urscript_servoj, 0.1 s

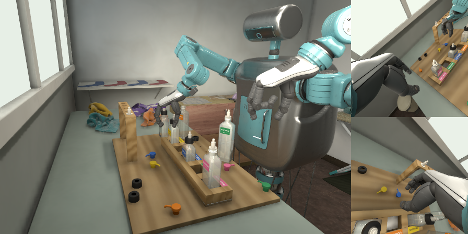R joints 123 8 -113 100 80 -86 122, 502 -40 179, 0 0 -100, 85 -53 0, 36, tips 16 22 124, 24 73 125, 7 72 125. L joints 88 91 -48 120 107 -79 20, 386 347 312, -6 -20 -98, -95 30 0, 25, tips 15 -19 124, 15 -74 125, 7 -44 74. Torso joints 299. Base. Camera 749 745 447, -32 -90 -28, -94 33 2
servoj([2.1432, 0.1391, -1.9714, 1.7468, 1.3915, -1.5059, 2.1266]) # right
rq_move(160) # right
set_thumb([0.016, 0.022, 0.124]) # right
set_index([0.024, 0.073, 0.125]) # right
set_middle([0.007, 0.072, 0.125]) # right
servoj([1.5410, 1.5933, -0.8441, 2.1003, 1.8756, -1.3724, 0.3464]) # left
rq_move(188) # left
set_thumb([0.015, -0.019, 0.124]) # left
set_index([0.015, -0.074, 0.125]) # left
set_middle([0.007, -0.044, 0.074]) # left
set_torso([0.299])
set_base([0.000, 0.000, 0.0000])

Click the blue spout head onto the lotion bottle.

servoj([2.1029, 0.1311, -2.0433, 1.6551, 1.4037, -1.4992, 2.1923]) # right
rq_move(154) # right
set_thumb([0.016, 0.020, 0.124]) # right
set_index([0.023, 0.073, 0.126]) # right
set_middle([0.007, 0.073, 0.125]) # right
servoj([1.5414, 1.5931, -0.8436, 2.0993, 1.8763, -1.3735, 0.3458]) # left
set_thumb([0.015, -0.018, 0.124]) # left
set_base([0.000, 0.000, 0.0002])
